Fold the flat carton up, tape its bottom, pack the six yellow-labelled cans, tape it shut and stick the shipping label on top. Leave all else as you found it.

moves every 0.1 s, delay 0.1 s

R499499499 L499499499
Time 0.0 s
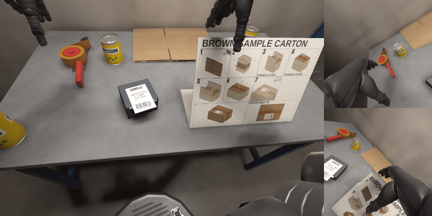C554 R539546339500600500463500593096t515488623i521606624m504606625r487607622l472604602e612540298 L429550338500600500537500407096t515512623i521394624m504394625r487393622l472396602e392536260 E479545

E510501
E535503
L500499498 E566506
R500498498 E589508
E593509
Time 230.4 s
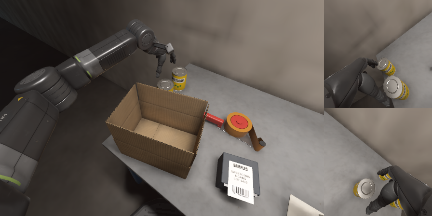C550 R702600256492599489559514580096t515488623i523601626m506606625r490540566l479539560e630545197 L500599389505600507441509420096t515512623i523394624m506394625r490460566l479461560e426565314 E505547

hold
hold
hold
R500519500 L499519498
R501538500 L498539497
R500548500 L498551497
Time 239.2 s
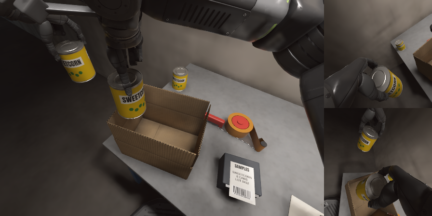C550 R475561319504599487470514594079t514501625i523595626m507595626r490543556l478542551e558528302 L425560357505600508451509413079t515501625i524407626m506407626r490457556l478458551e373552276 E505547

R492555494
R493552495t502529499i498481500m500486499
R495548496e495524505
R497546496e496523504
R499543497e496521503
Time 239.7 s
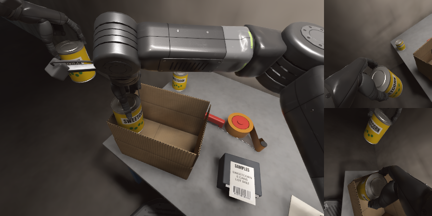C550 R471586318504599487470514594079t514501625i523595625m506595626r490543556l478542551e557541305 L425560357505600507451509413079t515501625i524407626m506407626r490457556l478458551e374552276 E505547

R501541498
R501539499
R502539499
R501539499
R501538498
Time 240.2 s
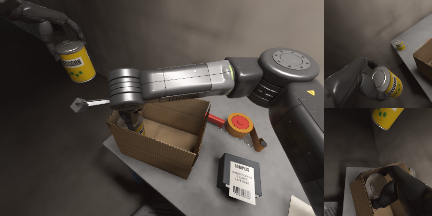C550 R471606318504599487470514594079t515501625i523595625m506595626r490543556l478542551e556550306 L425560357505600508451509413079t515501625i524407626m506407626r490457556l478458551e373552276 E505547

R501531499e496517500
R501523499e496511500
R501515499e497507500
R501512498
R501506498
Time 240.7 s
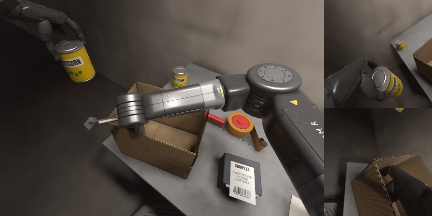C550 R471622317504599487470514594079t515501625i523595625m506595626r490543556l478542551e556559306 L425559356505600508451509413079t515501625i524407626m506407626r490457556l478458551e374551276 E505547

R501501499
hold
hold
R501497499500500500500
hold
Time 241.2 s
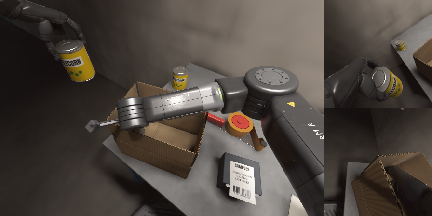C550 R470622317503599487470513594079t515500625i523594625m506594625r490543556l478542551e555559307 L425559357505600508451509413079t515501625i524407626m506407626r490457556l478458551e373552276 E505547

hold
hold
R501497499500500500500
Lt501468499i498517500m501512499
hold
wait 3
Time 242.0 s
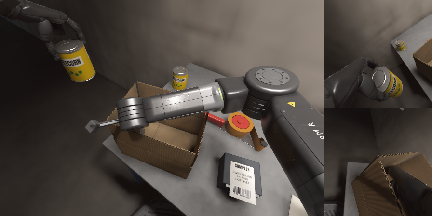C550 R471622317504599487470513594079t515500625i523594625m506594625r490543556l478542551e556559306 L425559357505600508451509413079t515501625i523407626m506407626r490457556l478458551e374551276 E505547

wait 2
R501499499t502523500i499485501m500489500
Rt501509501i499494501m500496500
Rt500499500i500501500m500501500
Rt499499500i500501500
Rt499499500i500502500m500502500
Rt499499500i500502500m500503500
Rt500499501i500503500m500504500
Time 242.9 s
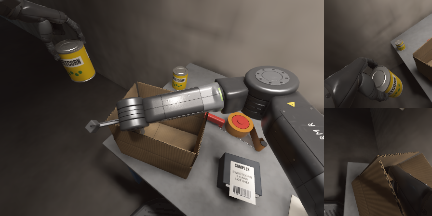C550 R470622317503599487470513594085t515496624i523597625m506596625r490543556l478542551e556559306 L425559357505600508451509413079t515501625i523407626m506407626r490457556l478458551e374552276 E505547

Rt500499501
hold
hold
R501498498t501501500
R501492499500500499500
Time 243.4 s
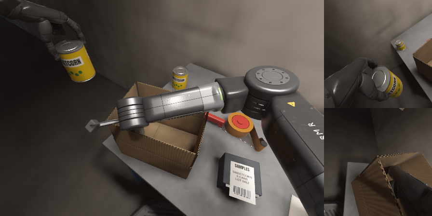C550 R470622317504599487470513594090t514494625i523599625m506599625r490543556l478542551e556559306 L425559357505600508451509413079t515501625i523407626m507407626r490457556l478458551e373552276 E505547

R501483499t501501500
R502469500
R504459500i500501500m500501500r500498502l500499502
R505449501t500499500r500498504l500499503e506472500
R505446500r500498507l501498506e505470499
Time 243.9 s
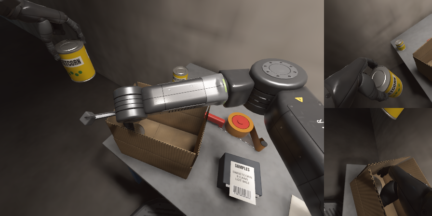C550 R471610318504599487470513594090t515495625i523600625m506600625r490542557l478541551e557551306 L425559357505600508451509413079t515501625i523407626m506407626r490457556l478458551e374552276 E505547

R505444500t500499500l501499503e504469498 L501495498
R505444500t500499500r500500503e502471497 L501493498
R504444500r500500502l500500502e500469495 L501489499
R503446500r500500502 L502484499e503494504
R502462499r500500502 L502485498
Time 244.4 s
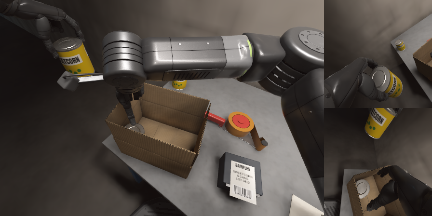C550 R473583319505599487470514594092t515493625i523600625m506600625r490541563l478540556e559536305 L425558357505600507451509413079t515501625i523407626m507407626r490457556l478458551e374550277 E505547

R502486498r500500502l500500502
hold
hold
Rl501500501
L501496498
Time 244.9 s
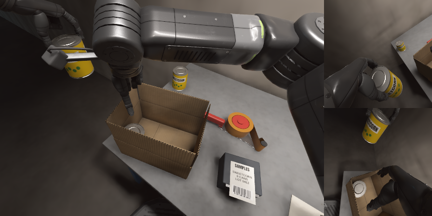C550 R473576319505599487470514594092t515493625i523600625m506600625r490541566l478540559e558535304 L425555357505600508451509413079t515501625i523407626m507407626r490457556l478458551e374550277 E505547

Rl501499501
R502499499 L502496499
R502500500 L503496499
L503496499
R502499499
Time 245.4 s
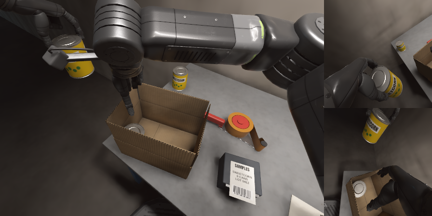C550 R473577319505599487470514594092t515493625i523600625m506600625r490541566l479539560e558535304 L425555357505600508451509413079t515501625i523407626m507407626r490457556l478458551e375550278 E505547

hold
hold
B499498498
B497490489
B492477475
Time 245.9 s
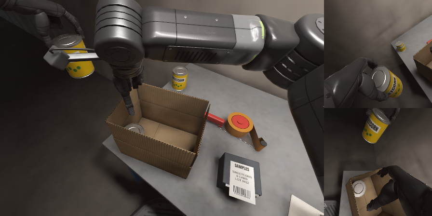C550 R474577319505599487470514594092t515493625i523600625m506600625r490541566l479539560e560535304 L425555357505600507451509413079t515501625i523407626m507407626r490457556l478458551e376550278 E505547

B486463458
B481452446
R506497496500500501500 B478445437
R502498497 B477442435
B478443436
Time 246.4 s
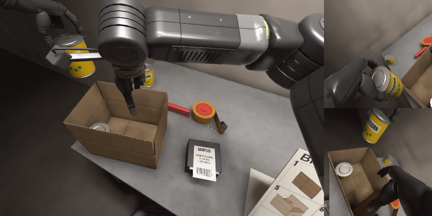C550 R474576318504599487470514594092t515493625i523600625m506600625r490541566l479539560e559535304 L426554356504600508451509413079t514501625i523407626m507407626r490457556l478458551e374550278 E505547

B480450443
B484460454
B489472468
B496487485
hold
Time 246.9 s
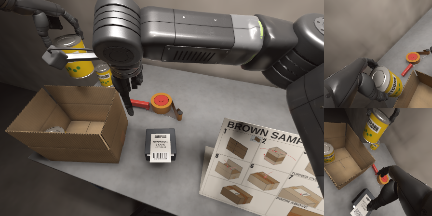C550 R473576319504599487470514594092t515493625i523600625m506600625r490541566l479539560e556535305 L424554357504600508451509413079t515500625i523407626m507407626r490457556l478458551e372550279 E505547

hold
hold
hold
hold
hold
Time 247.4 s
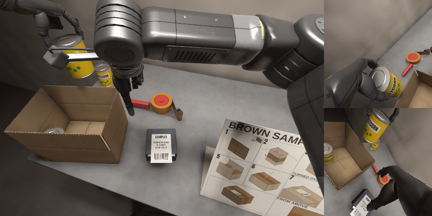C550 R474577319505599487470514594092t515493625i523600625m506600625r490541566l479539560e559535304 L425555357505600507451509413079t515501625i523407626m507407626r490457556l478458551e375550277 E505547

R501499499
hold
hold
hold
R526493508501499501500 L504497495500501500500
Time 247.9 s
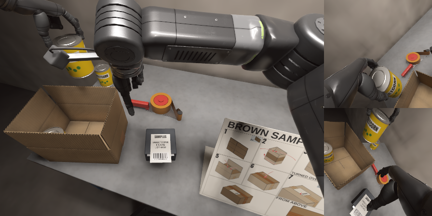C550 R474577319505599487470514594092t515493625i523600625m506600625r490541566l479539560e559535304 L425555357505600507451509413079t515501625i523407626m507407626r490457556l478458551e375550278 E505547

R551488517502498501500 L505497492500502500500t503468499m500513499
R569487519502498501500 L507498490500503500500
R571491513502497501500 L507497490500503500500
R571494508502497501500e564509478 L505498489500503500500
R571495505502497501500e565509471 L504498489500503500500
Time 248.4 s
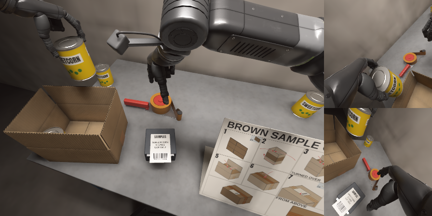C550 R502573326503599490466510593092t515493625i523600625m506600625r490541566l479539560e587538298 L427555353505600507447509416079t516501625i523407626m506407626r490457556l478458551e373551276 E505547

R570497501502497501500e563510465 L504499489500503500500
R571499499 L506499489500503500500
R572501497502498500500 L506499489500503500500t500468498i499517500
R571501495502497501500 L506498490500503500500
R572502492502497501500 L505498490500503500500
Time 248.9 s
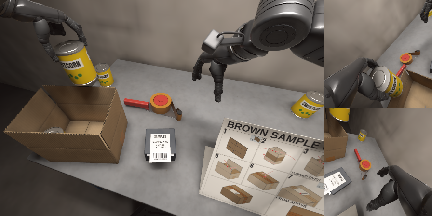C550 R536573327502600494461506592092t515493625i523600625m506600625r490541566l479539560e616545278 L429556349505600507443509418079t515500625i524407626m506407626r490457556l478458551e372551274 E505547

R570503490502497501500 L506498489500503500500
R571505489502497500500e536511438 L505498489500503500500
R571506488502497501500e530508435 L505499489500503500500
R570506486502498501500 L505499490500503500500
R569507485502498501500 L505499490500503500500
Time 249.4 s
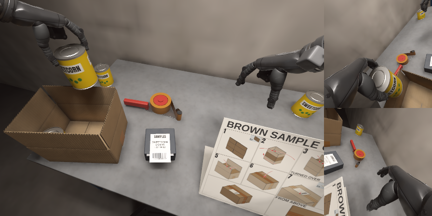C550 R567575323500600497457503590092t515493625i523600625m506600625r490541566l479539560e631550255 L431557345506600507439509421079t515500625i524407626m506407626r490457556l478458551e371552273 E505547

R569508483502497501500 L505498490500503500500
R568509482502497501500 L505499490500503500500
R568510480502497500500 L505499490500503500500
R567511479502497500500 L505499490500503500500
R566512477502497501500 L504498490500503500500
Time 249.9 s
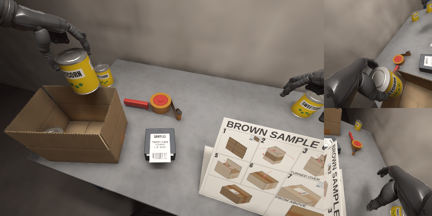C550 R600580315499600501453499588092t515493625i523600625m506600625r490541566l479539560e636552226 L433558340506600507435509424079t515500625i524407625m506407626r490457556l478458551e370552271 E505547

R565513476502498501500 L504499490500503500500
R564514474502498500500e496500470 L504499491500503500500
R564514472502497500500 L504499491500503500500
R561516470502497501500 L504499491500503500500
R559518467501497501500 L504499492500503500500
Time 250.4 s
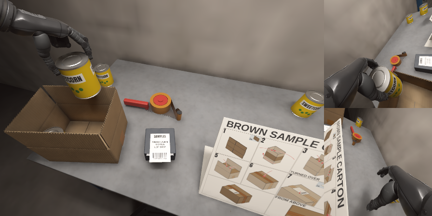C550 R635587302496600505449494586092t515493625i523600625m506600625r490541566l479539560e634551207 L436559336506600506431509428079t515500625i524407625m506407626r490457556l478458551e368552269 E505547

R557520464501498500500 L504499492500503500500
R556520462502498500500 L504499492
R555521461502498500500 L503499492500502500500
R551520463501497500500 L503499493500502500500
R533513476501498500500 L502499496500502500500
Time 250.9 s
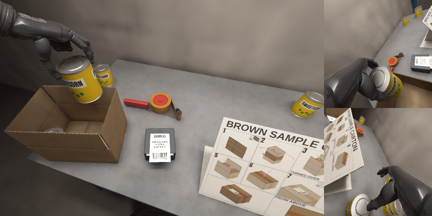C550 R662598284495600507446491584092t515493625i523600625m506600625r490541566l479539560e633551203 L438559332506600506428509431079t515500625i524407625m506407626r490457556l478458551e368552268 E505547

L500498499
hold
R498498501499500499500
hold
hold
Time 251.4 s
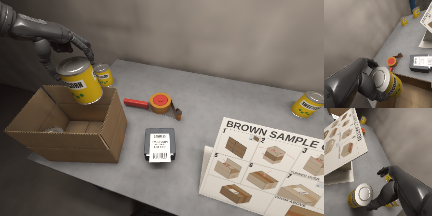C550 R666599281495600508446491583092t515493625i523600625m506600625r490541566l479539560e633551203 L438559331506600506428509431079t515500625i524407625m506407626r490457556l478458551e368552267 E505547

L500498500
R499499501
R498499502 L499500501
R498499503 L498500502
hold
